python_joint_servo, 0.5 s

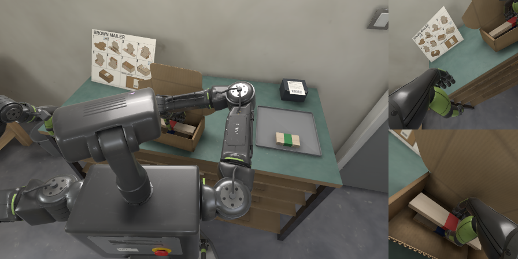R joints 107 14 -105 104 70 -89 111, 480 -13 861, -1 -1 -100, 94 -34 -1, 34, tips 15 22 124, 20 71 125, 4 71 126, -13 71 122, -28 66 109. L joints 84 101 -56 126 96 -77 19, 345 390 972, 1 1 -100, -99 17 -1, 60, tips 15 -9 125, 21 -84 125, 4 -84 125, -13 -85 122, -27 -87 109. Torso joints 278. Base. Camera -201 -138 1564, 68 2 -73, 2 -100 -2
right.servo_j([1.874, 0.237, -1.835, 1.812, 1.213, -1.545, 1.934])
right.gripper.move(0.034)
right.move_thumb(0.015, 0.022, 0.124)
right.move_index(0.020, 0.071, 0.125)
right.move_middle(0.004, 0.071, 0.126)
right.move_ring(-0.013, 0.071, 0.122)
right.move_little(-0.028, 0.066, 0.109)
left.servo_j([1.470, 1.757, -0.970, 2.200, 1.678, -1.343, 0.323])
left.gripper.move(0.060)
left.move_thumb(0.015, -0.009, 0.125)
left.move_index(0.021, -0.084, 0.125)
left.move_middle(0.004, -0.084, 0.125)
left.move_ring(-0.013, -0.085, 0.122)
left.move_little(-0.027, -0.087, 0.109)
torso.move(0.278)
base.move(0.000, 0.000, 0.000)

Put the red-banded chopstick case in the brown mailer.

right.servo_j([1.851, 0.228, -1.877, 1.820, 1.178, -1.513, 1.972])
right.gripper.move(0.040)
right.move_thumb(0.015, 0.018, 0.124)
right.move_index(0.021, 0.075, 0.126)
right.move_middle(0.004, 0.075, 0.126)
right.move_ring(-0.013, 0.075, 0.122)
right.move_little(-0.028, 0.071, 0.109)
left.servo_j([1.470, 1.758, -0.970, 2.199, 1.679, -1.343, 0.322])
left.gripper.move(0.059)
left.move_thumb(0.015, -0.009, 0.124)
left.move_little(-0.028, -0.087, 0.109)
